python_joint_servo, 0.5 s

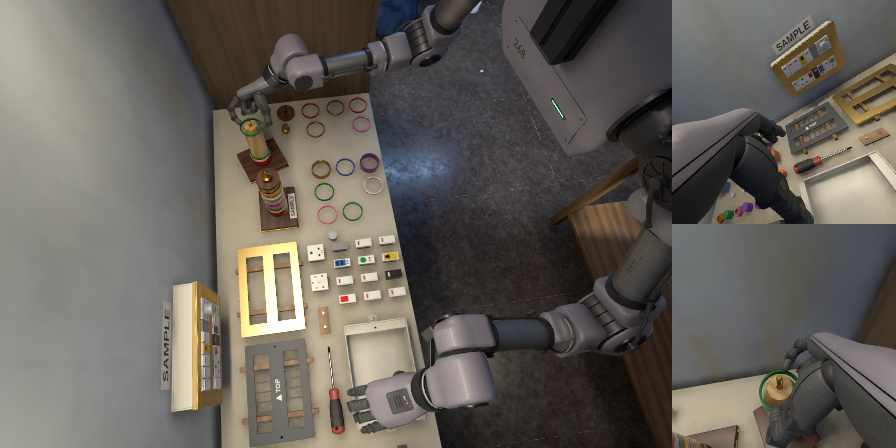R joints 2 19 92 22 -49 50, 540 -358 190, 28 50 -82, 80 -59 -9, 31, tips 15 15 113, 24 78 114, 5 45 63, -12 43 56, -28 40 51. L joints -9 25 121 18 -73 13, 433 359 258, 0 0 -100, -100 0 0, 96, tips 15 12 123, 26 -105 124, 5 -106 125, -16 -106 122, -40 -102 103. Torso joints 720. Base. Camera 505 304 1062, -11 -34 -93, -95 30 0
right.servo_j([0.034, 0.334, 1.614, 0.381, -0.857, 0.870])
right.gripper.move(0.031)
right.move_thumb(0.015, 0.015, 0.113)
right.move_index(0.024, 0.078, 0.114)
right.move_middle(0.005, 0.045, 0.063)
right.move_ring(-0.012, 0.043, 0.056)
right.move_little(-0.028, 0.040, 0.051)
left.servo_j([-0.156, 0.440, 2.110, 0.314, -1.272, 0.231])
left.gripper.move(0.096)
left.move_thumb(0.015, 0.012, 0.123)
left.move_index(0.026, -0.105, 0.124)
left.move_middle(0.005, -0.106, 0.125)
left.move_ring(-0.016, -0.106, 0.122)
left.move_little(-0.040, -0.102, 0.103)
torso.move(0.720)
base.move(0.000, 0.000, 0.000)

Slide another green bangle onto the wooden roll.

right.servo_j([0.097, 0.263, 1.280, 0.443, -0.612, 0.695])
right.gripper.move(0.017)
right.move_thumb(0.019, 0.033, 0.108)
right.move_index(0.022, 0.060, 0.108)
right.move_little(-0.028, 0.040, 0.050)
